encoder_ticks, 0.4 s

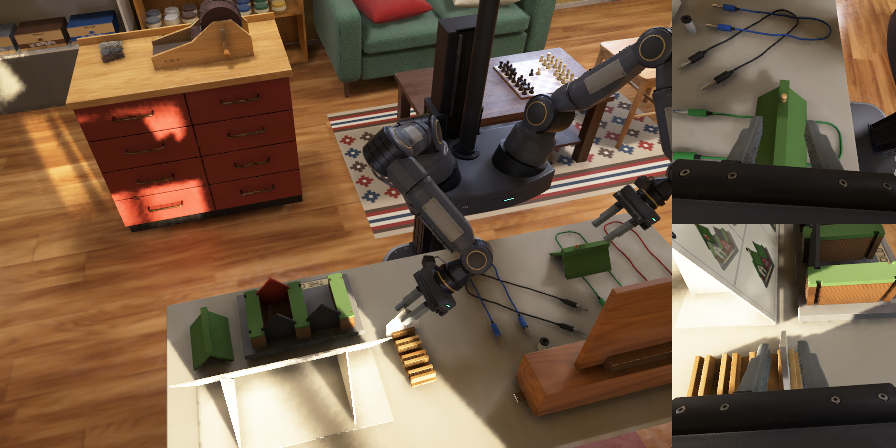R joints 23 52 32 88 84 -89 133, 539 -390 84, 4 -76 -65, -100 -6 0, 29. L joints 15 29 -4 103 31 60 53, 436 185 115, -1 -72 -69, -100 1 0, 46. Torso joints 484. Base. Camera 1259 -672 1148, -70 13 -70, 22 98 -4
2309,2644,2408,3050,3003,1031,3561,29,2224,2382,2006,3224,2397,2736,2645,46,484,0,0,2048

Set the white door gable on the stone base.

2313,2647,2404,3050,2999,1036,3563,0,2224,2382,2006,3224,2397,2736,2645,46,484,0,0,2048
